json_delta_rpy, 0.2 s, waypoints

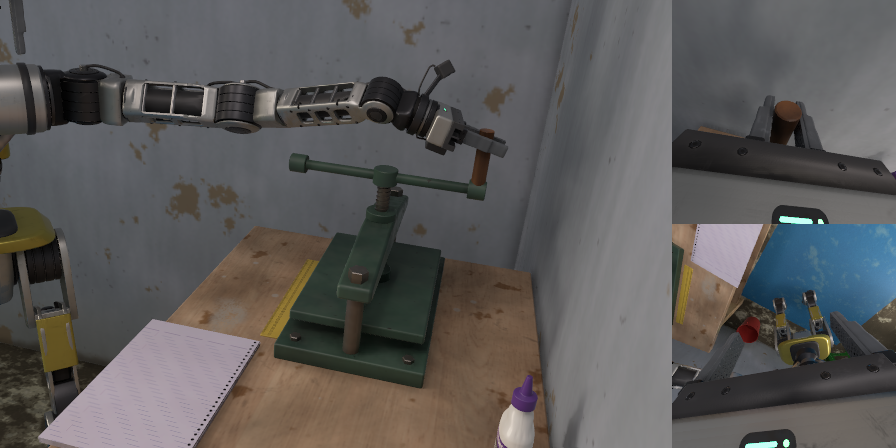R 342 29 480, 0 0 -100, 0 -100 0, 110. L 595 766 350, 60 75 -27, 78 -63 0, 24. Camera 1293 -4 624, -77 50 -40, 52 85 8

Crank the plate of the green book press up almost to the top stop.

{"right": {"position": {"x": -2.5, "y": 0.4, "z": 0.9}, "rotation": {"roll": 0.0, "pitch": -0.1, "yaw": 0.0}}, "left": {"position": {"x": -104.6, "y": 50.7, "z": -0.1}, "rotation": {"roll": 0.1, "pitch": 0.0, "yaw": 4.7}, "grip": 0.13}}
